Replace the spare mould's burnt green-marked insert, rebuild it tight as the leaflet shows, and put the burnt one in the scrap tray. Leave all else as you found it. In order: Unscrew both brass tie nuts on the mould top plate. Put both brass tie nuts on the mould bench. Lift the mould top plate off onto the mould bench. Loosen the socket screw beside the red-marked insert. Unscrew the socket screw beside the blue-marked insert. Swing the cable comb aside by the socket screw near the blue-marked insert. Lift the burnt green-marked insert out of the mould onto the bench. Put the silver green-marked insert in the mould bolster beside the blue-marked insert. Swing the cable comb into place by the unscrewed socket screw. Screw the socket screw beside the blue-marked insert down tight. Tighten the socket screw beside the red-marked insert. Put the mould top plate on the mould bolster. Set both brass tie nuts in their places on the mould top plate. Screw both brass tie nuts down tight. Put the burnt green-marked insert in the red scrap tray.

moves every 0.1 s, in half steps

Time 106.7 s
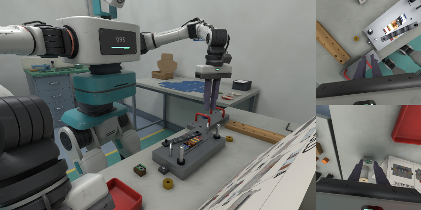C519 R486582271536588470565500576040e397500323 L554561411500600500404500472018e550479485

R500504500500500500460
hold
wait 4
R500496500 L504500532
R500488500 L507500562e505490559
R500474500 L508500572
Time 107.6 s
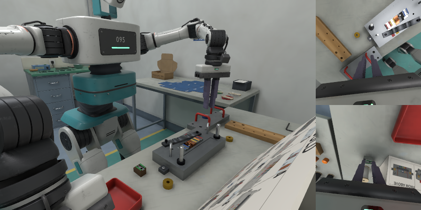C519 R486581271536589470565500576025e397499323 L555561417501600500404500472018e551478491

R502464500 L506500564
R501448502504510501500 L503500538
R502432509508524502500 L501500513
R507418522510532502500
R513416538509536504500
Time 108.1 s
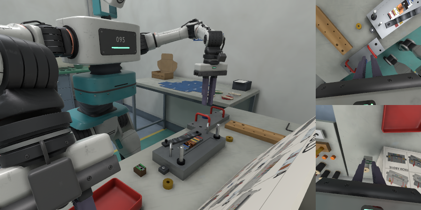C519 R486566273530590470575497566025e397495323 L556561426500600500404500473018e551478500

R522426557509538506500e537462499
R530446576509538506500
R535468588509538504500
R538486592507538504500
R538498592505538503500
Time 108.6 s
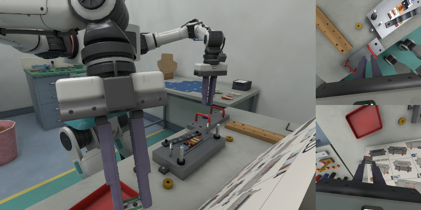C519 R493553291516594469593497538025e410487323 L556561426500600500404500472018e551478500

R540504595505540503500
R538506594503540505500e585484516
R538506594501538504500e587482522
R538506594501538502500
R538504594501540502500
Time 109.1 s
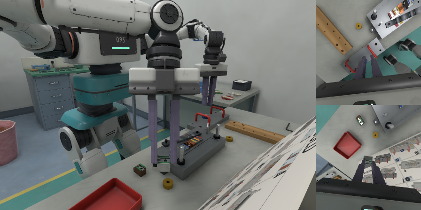C519 R505554320499594467600500498025e432484328 L556561426500600500404500472018e551478500

R538504594499540504500
R539506597497540503500
R540504595495538503500
R538504594495538503500
R536508594493538502500
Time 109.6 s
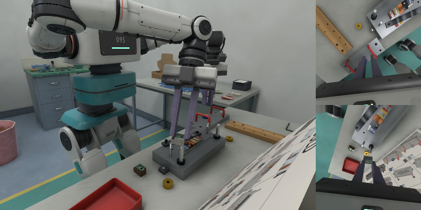C519 R516556346483593468592503461025e458484342 L556561426500600500404500472018e551478500

R536514592491538504500
R535528588491538504500e577522588
R531542580489536503500e567518594
R522552557489530501500e550522579
R512554532492524500500
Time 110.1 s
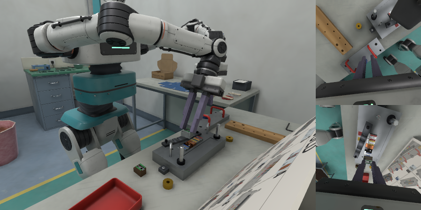C519 R525565368468589467573501432025e477490365 L556561426500600500404500472018e551478500

R505538512496514499500
R502518500
hold
R500500500
hold
hold
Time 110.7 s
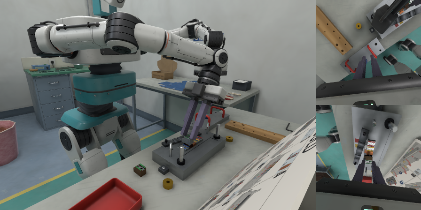C519 R526570369467588467569499428025e479494368 L556561426500600500404500472018e551478500

R500502500
R500504500
R500506500
R500506500
R500508500
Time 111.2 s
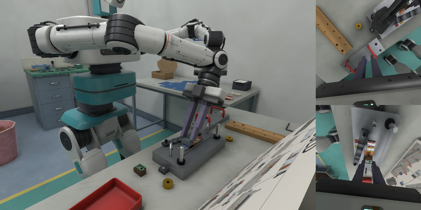C519 R526571369467589467569499428025e479494368 L556561426500600500404500472018e551478500

R500510500
R500514500
R500516500
hold
R500502500
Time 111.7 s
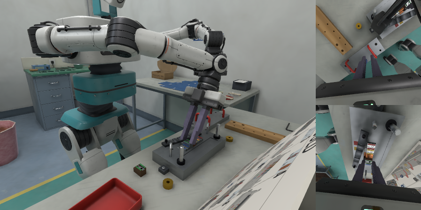C519 R526575370467589467569499428025e479496369 L556561426500600500404500472018e551478500

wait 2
R500506500
R500512500
R500512500
R500510500
R500506500
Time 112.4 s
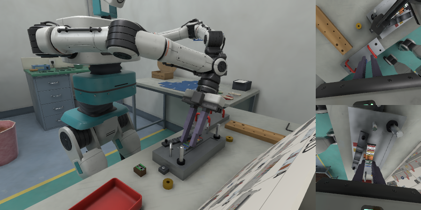C519 R526577370467588467569499428025e479498369 L556561426500600500404500472018e551478500

R500504500500500500510
R500502500501498502508
R500502500501496502500
L500500500
hold
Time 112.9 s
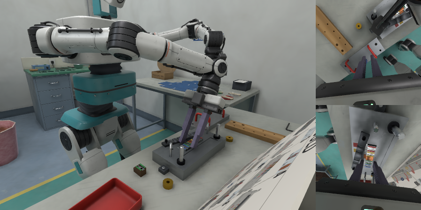C519 R526577370466588467570501429035e480498369 L556561426500600500404500472018e551478500

hold
hold
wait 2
R500492500
R500482500502496500485
R496478501509482506500
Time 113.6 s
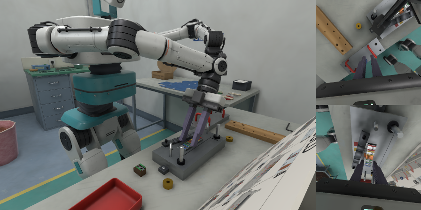C519 R526575370467588467571501430033e479497369 L556561426500600500404500472018e551478500

R490480499515464512500
R487486501525442517500
R489492501532424521500
R489496501534416521500
R491496502534416521500
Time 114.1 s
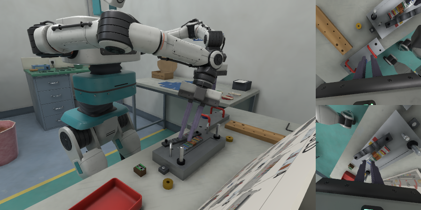C519 R523572370470591470594523475018e475493361 L556561426500600500404500472018e551478500

R489496501532416521500
R489498501530414520500
R489498501530412518500
R489498501530412518500
R489498501529412518500
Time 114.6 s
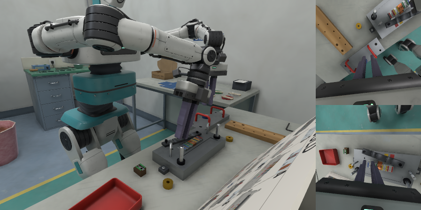C519 R520571370476594476568534565018e470492354 L556561426500600500404500472018e551478500

R489500501527412515500
R489500501525412515500
R489498501525412515500
R491498502526412513500
R489498501524410510500
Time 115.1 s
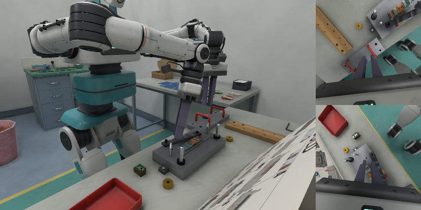C519 R517571371481596482491517598018e465493348 L556561426500600500404500472018e551478500

R489500501522410510500
R489498501520410509500
R489498501520408509500
R489498501518408509500
R489498501517408506500
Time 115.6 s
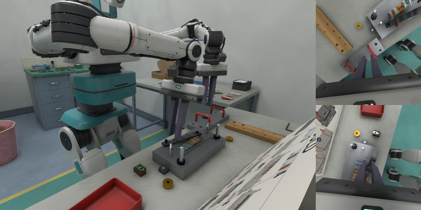C519 R514571371487598487418496557018e459493342 L556561426500600500404500472018e551478500

R489498501517408504500
R489500501515408504500
R489500503515408504500
R489500503514408503500e479500484
R489500501512408501500e483498487
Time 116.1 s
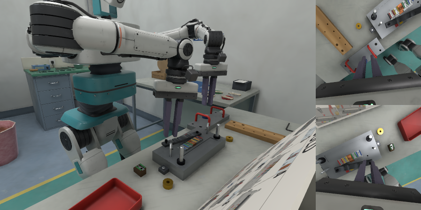C519 R511570372493599493404491472018e453494337 L556561426500600500404500472018e551478500

R489502501510408501500e481498487
R489504501510406501500
R491506502511406499500
R493506502509410496500
R496508501505422497500
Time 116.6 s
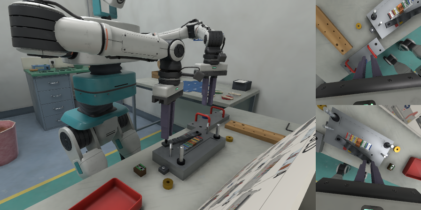C519 R509571372498600499461498408018e447496333 L556561426500600500404500472018e551478500

R500508500503438497500
R500514500502464499500
R500518500
R500516500
R500510500500500500482
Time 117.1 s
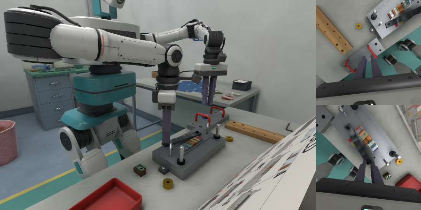C519 R509575372500600500490500401018e446498332 L556561426500600500404500472018e551478500

R500506500
R500504500
hold
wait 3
R500498500
R500496500
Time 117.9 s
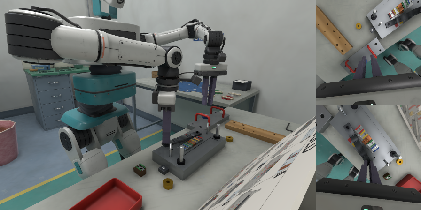C519 R509576372500600500490500401009e446499332 L556561426500600500404500472018e551478500

R503496495
R507498489
R512500485
R515500481
R515500481
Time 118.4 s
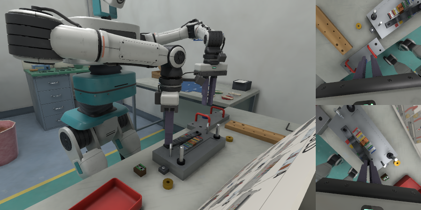C519 R511575369500600500490500401009e446499332 L556561426500600500404500472018e551478500

R515500483
R512500486
R508502492
R505504497
R500508498500508500500
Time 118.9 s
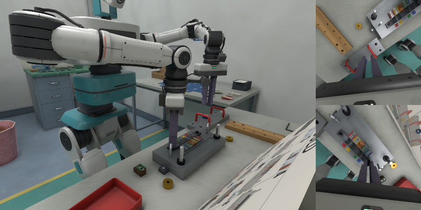C519 R514576366500600500490500401009e447499333 L556561426500600500404500472018e551478500

R500506498500546500500
R500504498500588500500
R500504498500606500500e502496500
R500504498500610500500
R500504498500612500500
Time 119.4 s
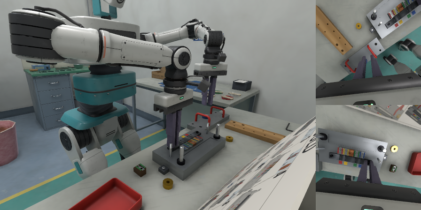C519 R514576367500600500425500434009e447499333 L556561426500600500404500472018e551478500

R500504498500612500500
R500504498500610500500
R500504498500604500500
R500498498500566500500
R500494498
